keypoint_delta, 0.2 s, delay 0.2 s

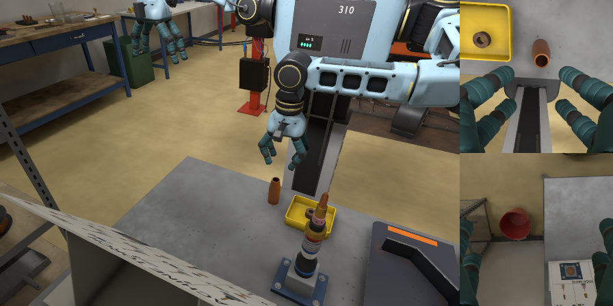R -185 207 725, 0 100 0, 88 0 -48, 112, tips 19 -66 131, 19 66 131, -19 66 131, -19 -66 131. L 129 409 534, 1 100 0, -91 1 41, 40, tips 19 28 131, 19 -28 131, -19 -28 131, -19 28 131. Base. Camera 554, 0 59 81, 100 0 0

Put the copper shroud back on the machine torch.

R500500500t500500500i500500500m500500500r500500500 L499540512490499496504500506i500499499m500500500r500500500 B500500500
